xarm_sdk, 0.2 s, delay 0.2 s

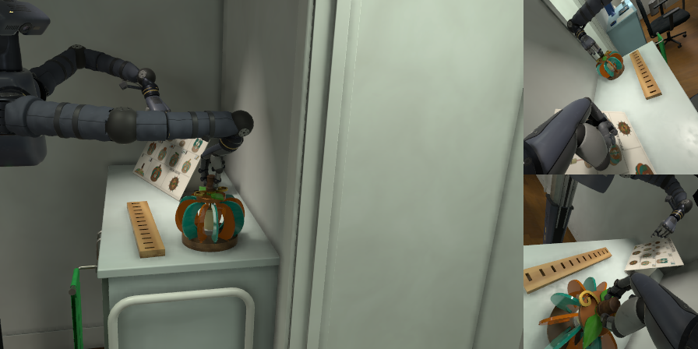R 612 -283 1134, 0 -1 -100, -43 90 0, 21, tips 15 28 124, 23 64 125, 6 64 125, -10 41 65, -21 40 58. L 500 221 1181, 0 0 -100, -34 94 0, 0, tips 21 -44 80, 17 -48 125, 6 -43 74, -10 -40 66, -22 -39 59. Base. Camera 306 -1689 1592, 30 91 -28, 95 -30 5
right.set_servo_cartesian([612.0, -283.4, 1133.6, -179.7, -0.4, -154.8])
right.set_gripper_position(187)
right.move_thumb(14.8, 28.2, 123.8)
right.move_index(23.3, 64.3, 124.8)
right.move_middle(6.4, 64.4, 124.8)
right.move_ring(-10.0, 40.8, 64.6)
right.move_little(-21.5, 39.8, 58.4)
left.set_servo_cartesian([500.1, 221.0, 1180.5, 179.9, -0.1, -159.9])
left.set_gripper_position(0)
left.move_thumb(21.4, -44.1, 80.4)
left.move_index(17.1, -48.3, 124.7)
left.move_middle(6.3, -43.3, 74.2)
left.move_ring(-10.2, -39.8, 66.2)
left.move_little(-21.9, -38.6, 59.4)
base.move(0.0, 0.0, 0.0)

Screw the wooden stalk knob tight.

right.set_servo_cartesian([612.7, -284.2, 1131.9, -179.8, 0.0, -194.0])
right.set_gripper_position(48)
right.move_thumb(19.4, 63.6, 108.1)
right.move_index(20.9, 46.1, 118.3)
right.move_middle(5.7, 46.7, 116.3)
right.move_ring(-9.9, 40.7, 60.2)
right.move_little(-20.7, 40.3, 54.9)
left.set_servo_cartesian([499.8, 220.4, 1180.7, 179.9, -0.1, -159.9])
left.move_thumb(22.0, -44.7, 81.1)
left.move_index(17.0, -48.2, 125.0)
left.move_ring(-9.4, -39.5, 66.7)
left.move_little(-21.8, -38.6, 59.3)
